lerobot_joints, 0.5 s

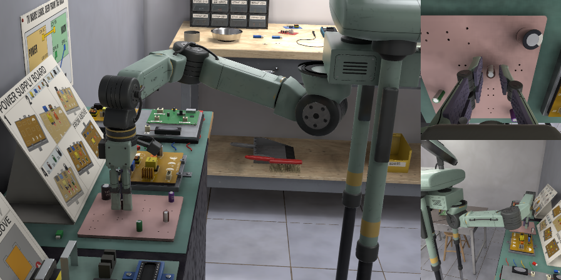R joints 18 103 -86 97 -76 92 -102, 668 273 34, 0 0 -100, 2 -100 0, 25. Torso joints 615. Base. Camera 375 1487 669, 8 -93 -37, -100 -9 2
{"j1.pos": 17.9, "j2.pos": 103.2, "j3.pos": -86.0, "j4.pos": 96.9, "j5.pos": -76.4, "j6.pos": 92.4, "j7.pos": -101.7, "grip.pos": 21, "t1.pos": 615.4, "forward.pos": 0.0, "left.pos": 0.0, "turn_left.pos": 0.0}

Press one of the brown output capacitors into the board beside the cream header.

{"j1.pos": 17.9, "j2.pos": 103.2, "j3.pos": -86.1, "j4.pos": 96.9, "j5.pos": -76.5, "j6.pos": 92.3, "j7.pos": -101.7, "grip.pos": 0, "t1.pos": 615.4, "forward.pos": 0.0, "left.pos": 0.0, "turn_left.pos": 0.0}
